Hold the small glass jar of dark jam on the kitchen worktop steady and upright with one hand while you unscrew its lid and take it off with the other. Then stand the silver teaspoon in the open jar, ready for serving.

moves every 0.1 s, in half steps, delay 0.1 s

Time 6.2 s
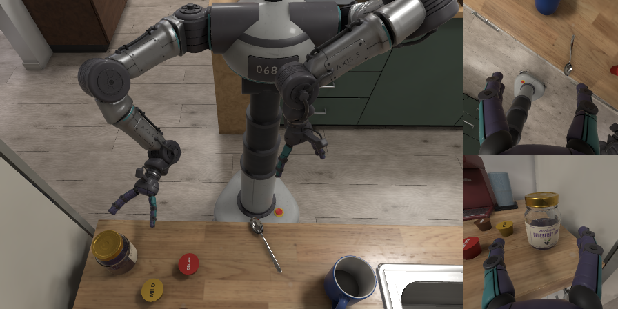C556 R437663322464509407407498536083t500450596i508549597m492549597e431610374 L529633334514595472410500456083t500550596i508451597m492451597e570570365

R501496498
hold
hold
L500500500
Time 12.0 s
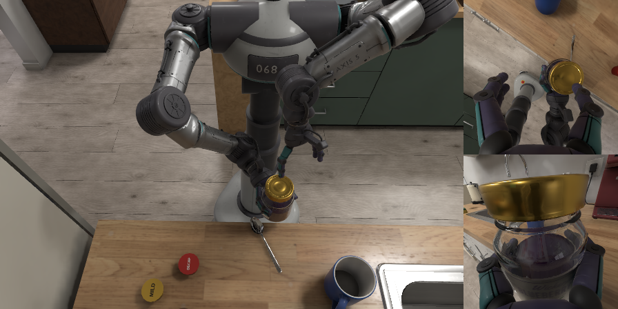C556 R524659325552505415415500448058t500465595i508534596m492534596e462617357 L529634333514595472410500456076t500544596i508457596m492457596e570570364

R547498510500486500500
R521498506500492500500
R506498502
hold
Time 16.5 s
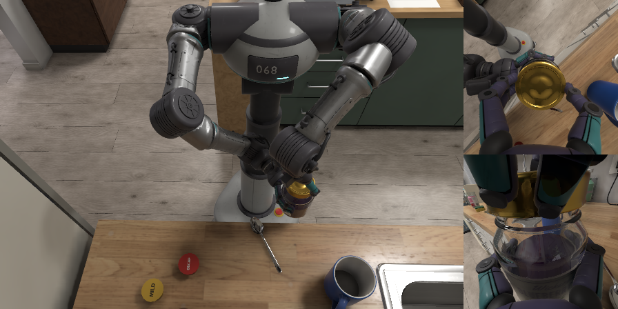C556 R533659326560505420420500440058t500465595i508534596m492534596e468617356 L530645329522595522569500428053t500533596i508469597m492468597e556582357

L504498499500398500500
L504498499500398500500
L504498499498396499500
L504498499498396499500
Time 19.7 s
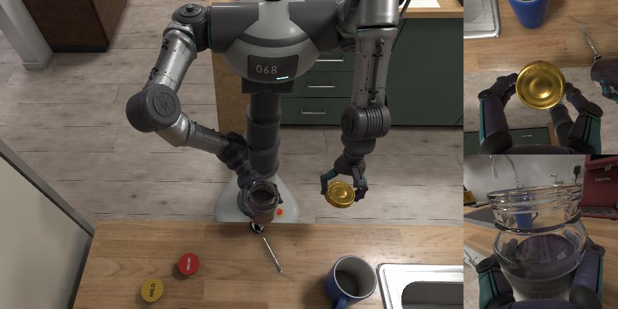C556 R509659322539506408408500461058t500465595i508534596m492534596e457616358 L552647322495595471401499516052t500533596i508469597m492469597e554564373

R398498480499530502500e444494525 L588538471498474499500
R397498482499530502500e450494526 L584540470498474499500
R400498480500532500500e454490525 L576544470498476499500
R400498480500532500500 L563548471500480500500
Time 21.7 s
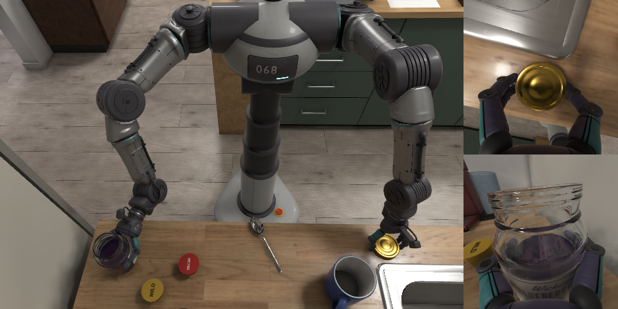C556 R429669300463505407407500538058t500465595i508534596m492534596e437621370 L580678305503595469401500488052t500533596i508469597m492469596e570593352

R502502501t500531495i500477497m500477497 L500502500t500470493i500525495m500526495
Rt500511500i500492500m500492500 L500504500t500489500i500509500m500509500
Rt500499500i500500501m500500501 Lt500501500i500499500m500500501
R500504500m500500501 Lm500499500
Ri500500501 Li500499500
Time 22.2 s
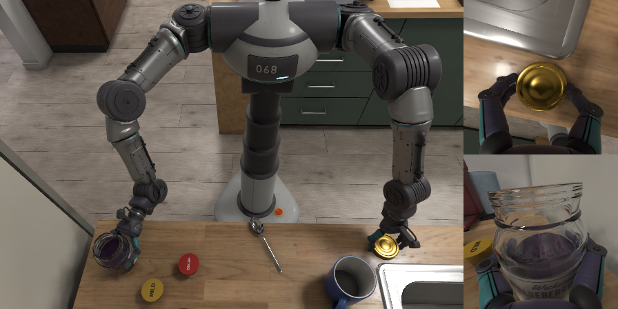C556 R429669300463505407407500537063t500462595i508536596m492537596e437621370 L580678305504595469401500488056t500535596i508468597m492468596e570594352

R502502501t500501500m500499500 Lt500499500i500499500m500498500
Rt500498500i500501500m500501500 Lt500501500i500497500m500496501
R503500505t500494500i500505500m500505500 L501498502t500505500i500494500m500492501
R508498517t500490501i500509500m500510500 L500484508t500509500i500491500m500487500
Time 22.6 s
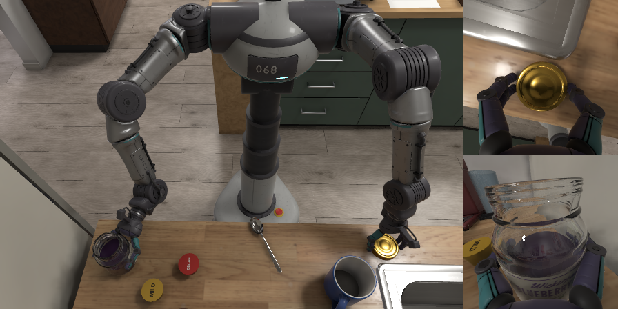C556 R429670300463505407407500537066t500461595i508538597m492538597e437621370 L580678305504595469401500488059t500537596i508466597m492467596e570594352

R513494530t500491500i500512499m500512499 L498468516t500507500m500487499
R517486548t500495501i500507500m500507500 L497456528t500503500m500496500
R522480557i500502500m500502500 L496454540m500501500
R519478553m500499501e473484524 L496462540
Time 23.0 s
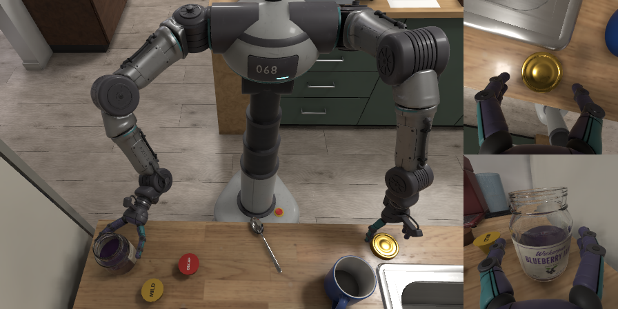C556 R432668308463505407407500537083t500451596i508549596m492549596e434619372 L579671309503595469401500488076t500544596i508458597m492455596e570587354

R515480539e478488521 L495474534
R509488521m500499500 L497486520
hold
hold
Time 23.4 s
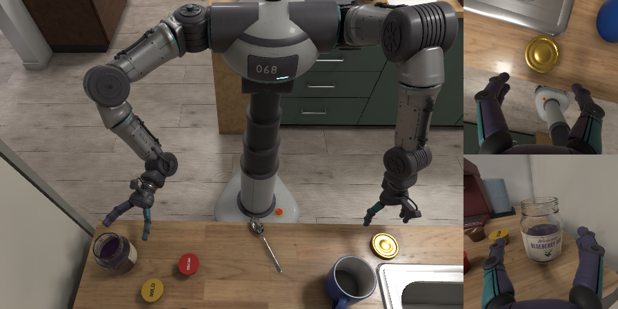C556 R435665315463505407407500537083t500451596i508548597m492548597e429616376 L578666315503595469401500488074t500544596i508458597m492457597e571579358

hold
L492498500499510496500t500497500i500501500m500502500
L482496499496524491500t500494500i500505500m500506500
L465494499492542483500t500491500i500508500m500509500
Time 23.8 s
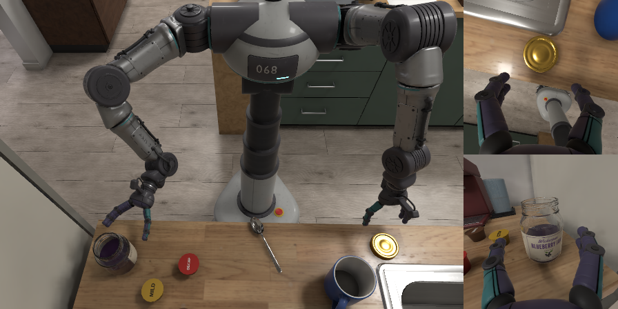C556 R435665315463505407407500537083t500451596i508548597m492548597e429616376 L577666315504595468400502493072t500542596i508459597m492459597e570578358

L453492498487556478500t500490500i500511500m500511500
L445492498486566476500t500491500i500511500m500511500
L443492498483570477500i500512500m500512500
L443492498481572478500t500495500i500505500m500505500
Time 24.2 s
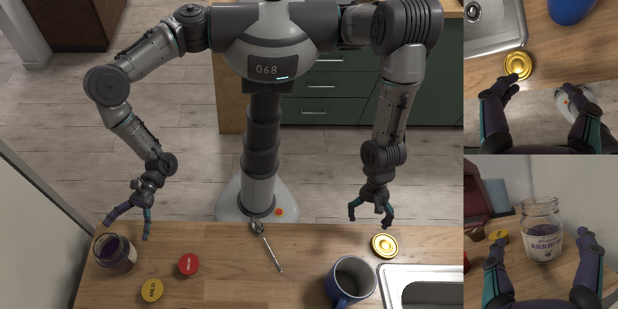C556 R435665315463505407407500537083t500451596i508548597m492548597e429616376 L567664315503591458409520536049t500531596i508471597m492471597e565577359

L443494498480572480500t500495500i500505500m500505500
L443496498480572482500t500493500i500503500m500503500
L443498498477572484500t500495500i500508499m500508499
L443500498477572486500t500499500i500501500m500501500
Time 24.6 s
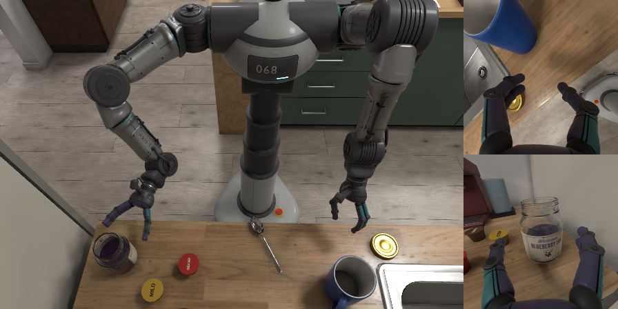C556 R435665315463505407407500537083t500451596i508548597m492548597e430616376 L554663314489583446444540573037t500525596i508477597m492477597e563576360

L443500498476574488500t500499500i500501500m500501500
L443502496476574490500i500498500m500498500e511518488
L443504496477572492500m500499500
L443506496477572492500
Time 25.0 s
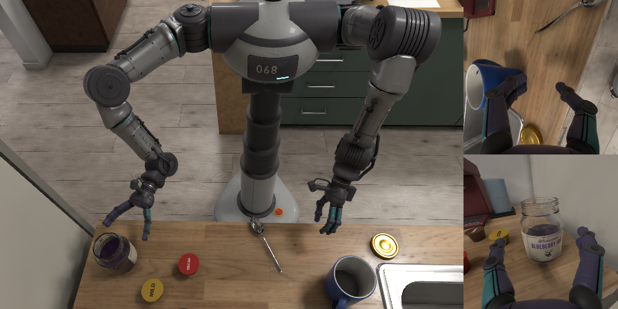C556 R435665315463505407407500537083t500451596i508548597m492548597e429616376 L540663313464575445493557582034t500524596i508478597m492478596e565580357

L443508496475572493500
L447508497476568496500
L451508498480562497500
L454508494480558497500e524548486
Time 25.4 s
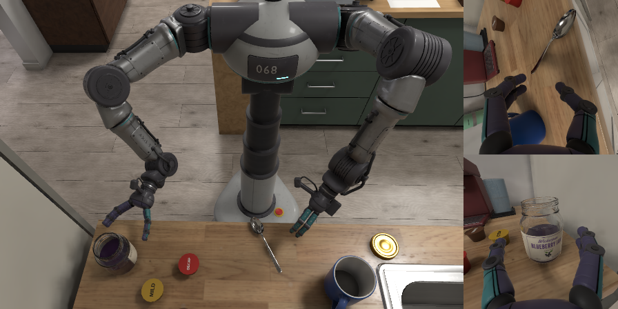C556 R435665315463505407407500537083t500451596i508548597m492548597e429616376 L528665312441568457535570563034t500523596i508478597m492478596e571587354

L456508493480556497500e476530488
L457508497483554495500e447518490
L465508499489544495500
L477506500492530498500
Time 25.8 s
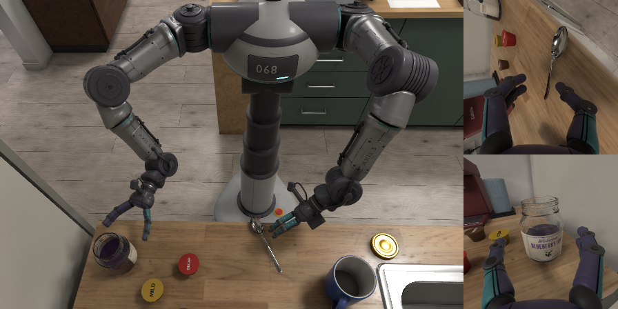C556 R435665315463505407407500537083t500451596i508548597m492548597e430616376 L518667311429565475557575533034t500523596i508478597m492478596e569595351

L489502501
L498500501498504499500
hold
L500498500
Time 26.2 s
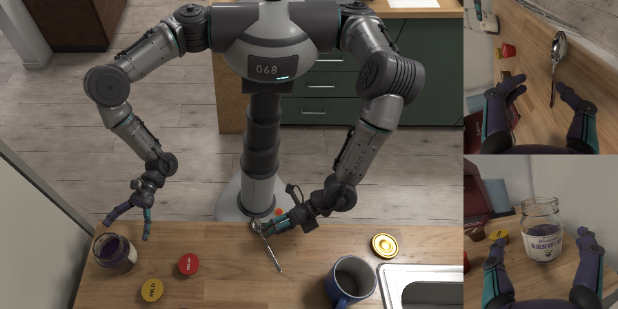C556 R435665315463505407407500537083t500451596i508548597m492548597e430616376 L516668312427565481561575526034t500523596i508478597m492478596e564596351

hold
hold
L498506499t500498500i500502500m500502500
L496514499t500495500i500505500m500504500
L495522497m500504500
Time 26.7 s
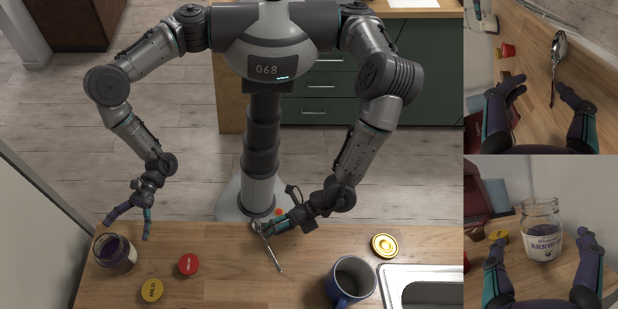C556 R435665315463505407407500537083t500451596i508548597m492548597e430616376 L516668311427565480561575526033t500523596i508478597m492479596e564597351

L493528496t500495500i500505500m500504500
L494528498t500495500i500505500m500504500
L496524499t500495500i500505500m500504500
L495518497t500498500i500501500m500501500
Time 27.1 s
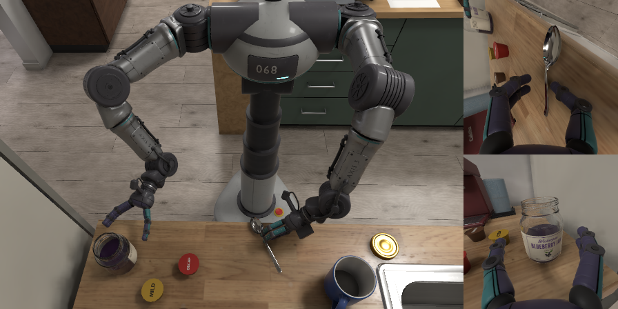C556 R435665315463505407407500537083t500451596i508548597m492548597e430616376 L514674311427565481560575526021t500516596i508484597m492484596e562602350

L493512496t500493498i500505499m500505499
L492508498t500499500i500501500m500502500
L491504496t500495498i500504499m500503499
L493502496t500502501i500499501m500500501
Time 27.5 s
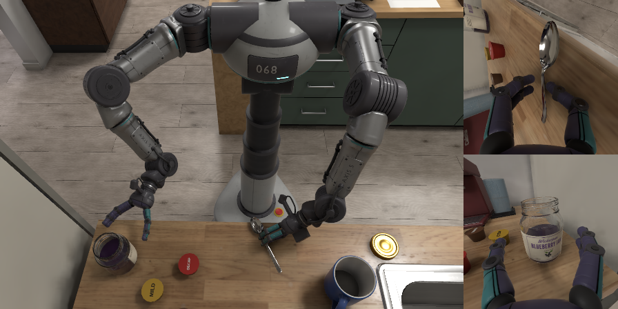C556 R435665315463505407407500537083t500451596i508548597m492548597e430616376 L513677310427565481560575526013t500512595i508487596m492487596e561606350

L494502498
hold
Lt500503501
Lt500504501
hold
Lt500501502i500503500m500502500
L502502501t500497501i500506500m500505500
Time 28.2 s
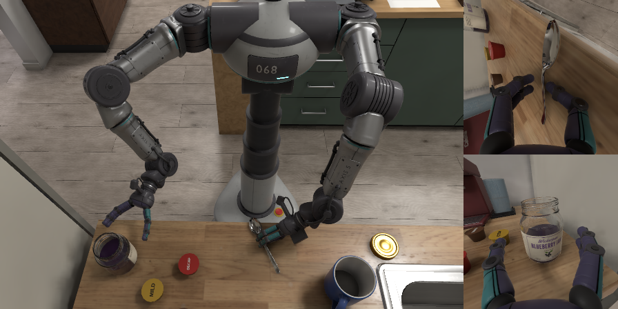C556 R435665315463505407407500537083t500451596i508548597m492548597e430616376 L512677309427565480561575526013t500511595i508487597m492487597e559606350

L504504501m500505500
L503506503t500496501i500506500m500506500
L503504503t500496501i500506500m500506500
L502504501t500496501i500503500m500506500
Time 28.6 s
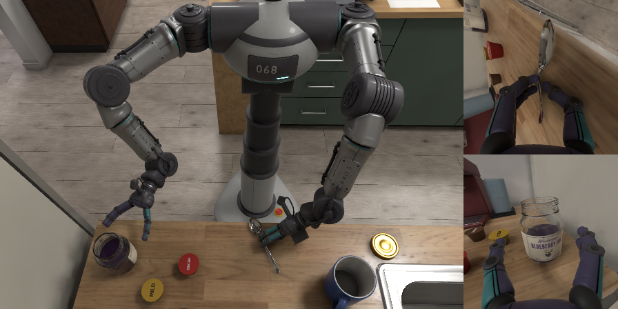C556 R435665315463505407407500537083t500451596i508548597m492548597e430616376 L512678310427565480560575526003t500506596i508492598m492492597e560607350

L502502501t500498499i500505498m500503499
Lt500493496i500510495m500508496
L500500500t500488492i500515492m500513493
L500492500t500486491i500516492m500514492
L502484501i500515493m500513493
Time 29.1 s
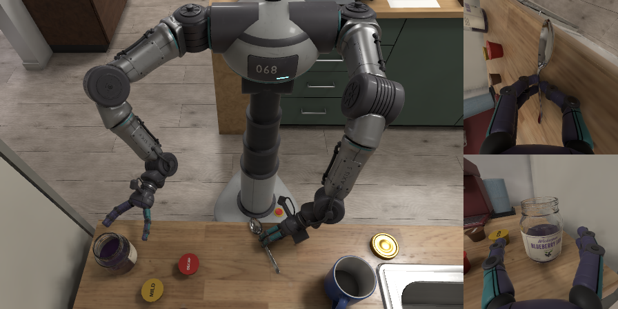C556 R435665315463505407407500537083t500451596i508548597m492548597e430616376 L512678310427565480560575526000t500504596i508493597m492494597e560607350

L501476498
L499474496i500513494
L499484498m500513493
hold
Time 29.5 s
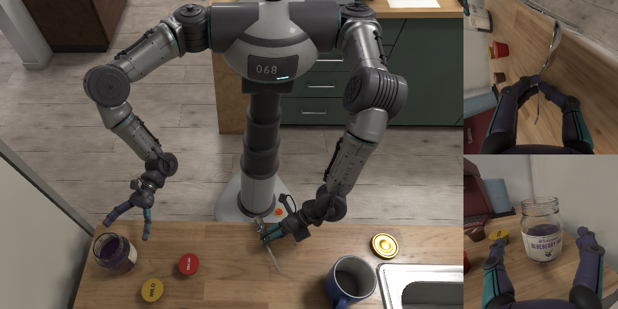C556 R435665315463505407407500537083t500451596i508548597m492548597e430616376 L513674309427565480561575526000t500503595i508494597m492494597e560603350

L500498500
hold
R501498502498498499500t500502500i500498500m500498500 L500496500
R509490504492494498500t500505500i500495500m500494500 L500488500498502501500
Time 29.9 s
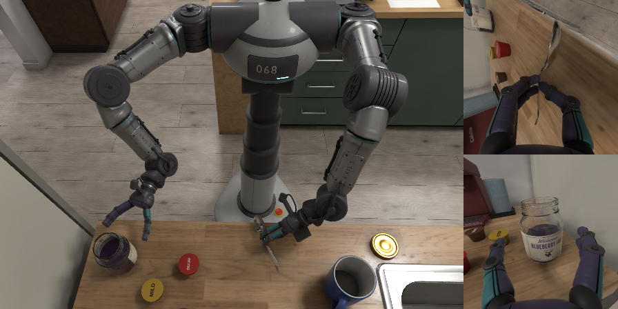C556 R435665315463505407407500537083t500451596i508548597m492548597e430616376 L512673309427565480561575526000t500503595i508494597m492494597e560603350

R520482509485486494500t500508500i500492500m500491500 L501478498496504501500
R535468515471472491500t500510500i500490500m500490500 L501464496487514503500
R550454521460460488500t500510500i500489500m500490500 L501454498476526506500e524480502
R558446523458452485500t500508500i500489500m500489500 L502452501462536511500
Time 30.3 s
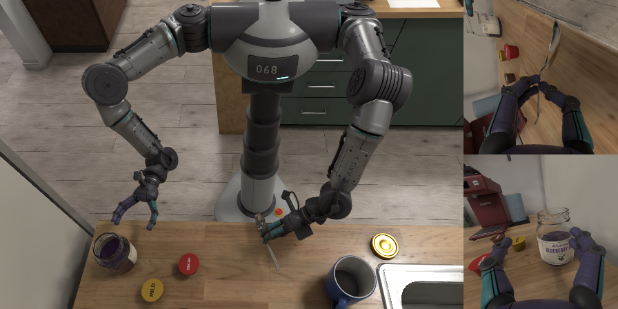C556 R441659317478491403403510521066t500461596i508538597m492538597e428616377 L512667309424563482561578515000t500503595i508494597m492494597e560600350

R562444522458446485500t500506500i500489500m500489500 L502454501453544515500
R565444519462442488500t500505500i500489500m500488500 L502456501447546515500
R564446517465438493500t500506500i500488500m500488500 L502456501444544517500t500488494i500514493m500514493
R565450513470436496500t500507500i500495500m500495500 L502456501442540518500
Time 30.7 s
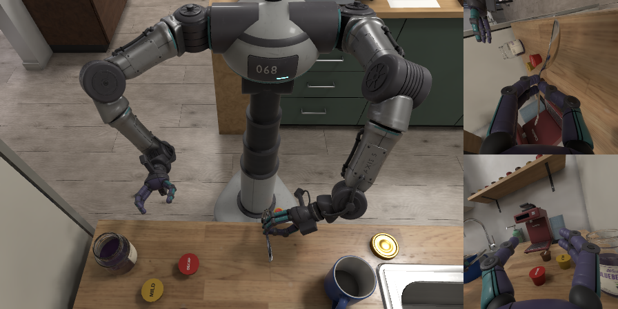C556 R456647322515463409405520476045t500468597i508525597m492525597e427615378 L513657309413548488549581467000t500503594i508494597m492494597e568598350

R566454509475434500500t500508500i500495500m500495500 L500456500441536520500
R566456501482432508500t500508500i500496500m500497500 L500458500439534519500
R564460494486432513500t500505500m500497500 L502458501439532521500
R563468487493434521500t500506500 L502456501436528523500
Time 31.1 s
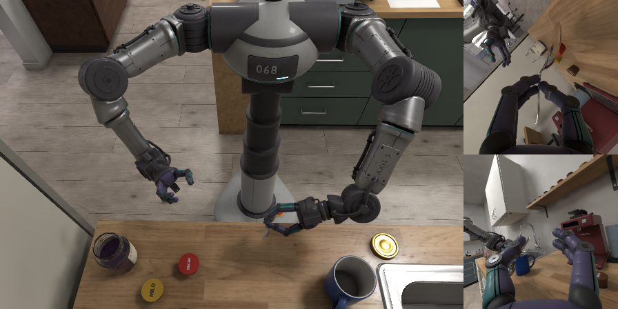C556 R471636323557450435429510430030t500477597i508519597m492519597e430611375 L513647309405530495523560424000t500503595i508494597m492494597e572600350

R563474479497436528500t500509497i500493498m500493498 L502458501436524523500e519518499
R563480471501442535500t500502500i500499500m500499500 L502460501438520523500
R563484465505448543500t500501500i500501500m500501500 L506466500442518524500
R562490460510456550500t500498501e575464459 L511484499454514519500
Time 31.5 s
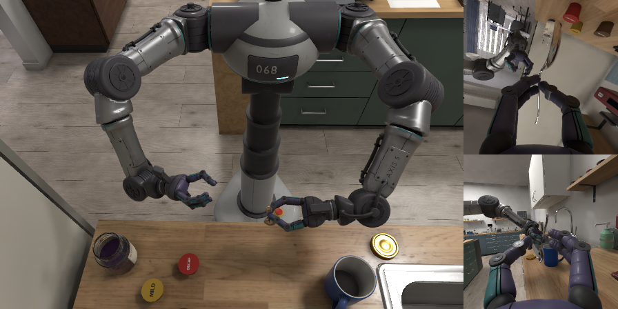C556 R485632318590467471468498405021t500483596i508515596m492515596e439604367 L513638309401512502500520402000t500503595i508494597m492494597e576603350

R561494456511464552500 L513504499470508513500
R561498462511476544500 L511520499486502507500
R559502472508488533500 L506534500495500503500
R554502483503494519500 L502538501
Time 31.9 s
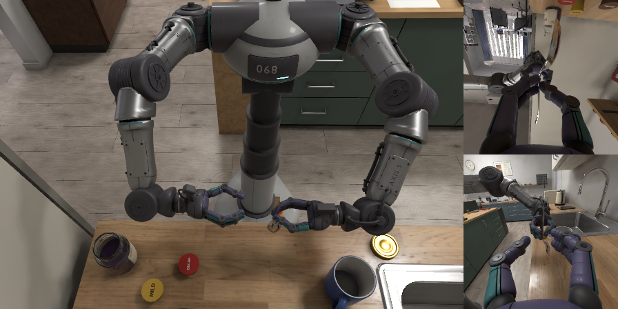C556 R499631310600503492493499400024t500482596i508517597m492517597e454598359 L515640308400504506494500400000t500503595i508494597m492494597e576608350

R550504492502498507500 L500534500
R542504498 L500526500
R535502499 L499516502
R525500500 L499508502
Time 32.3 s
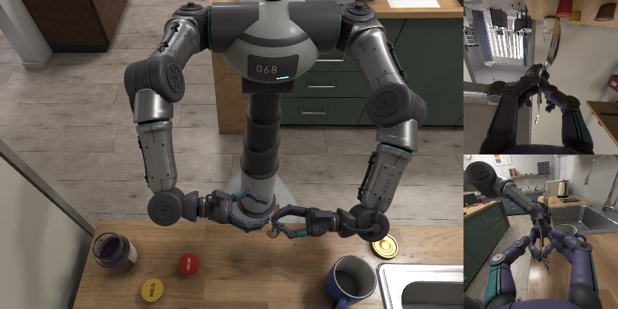C556 R509632308599509494494500400024t500482596i508517597m492517597e462598357 L516646308400504506494500400000t500503595i508494597m492494597e574614350

R515500500
R506500500
R502500501
hold
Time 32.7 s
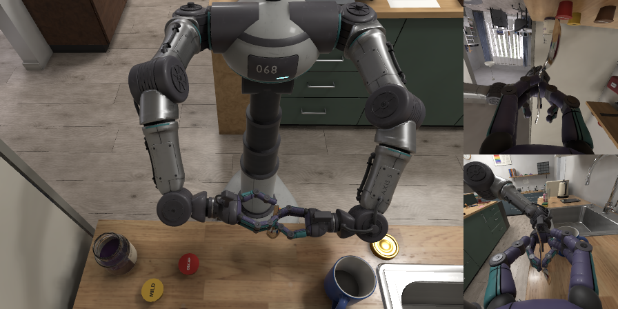C556 R512633308599509494494500400024t500482596i508517597m492517597e464598357 L516647308400504506494500400000t500503595i508494597m492494597e574615350

hold
R504500501t500504500i500497500m500497500
R508500502t500505500i500495500m500495500
Rt500506500
Rt500506500i500495500m500495500
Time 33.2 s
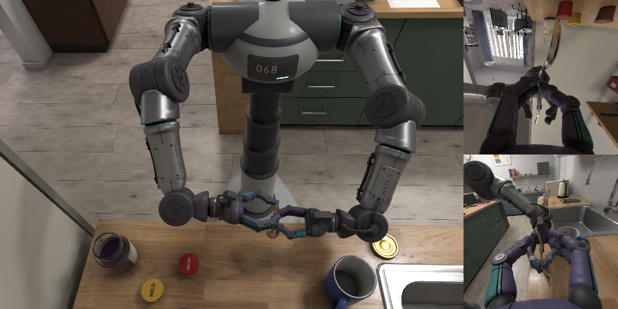C556 R513633308599509494494500400018t500486596i508514597m492514597e464598357 L516647308400504506494500400000t500503595i508494597m492494597e574615350

Rt500506500i500495500m500495500
Rt500506500i500495500m500495500
Rt500506500i500495500m500495500
Rt500506500i500495500m500495500
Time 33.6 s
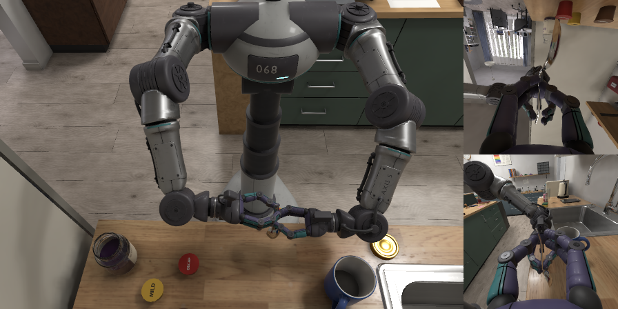C556 R513633308599509494494500400005t500492596i508509597m492509597e464598357 L516647308400504506494500400000t500503595i508494597m492494597e574615350

Ri500495500m500495500
Rt500501500i500495500m500495500
Rt500505497i500497498m500497498
Rt500512493i500493496m500493496
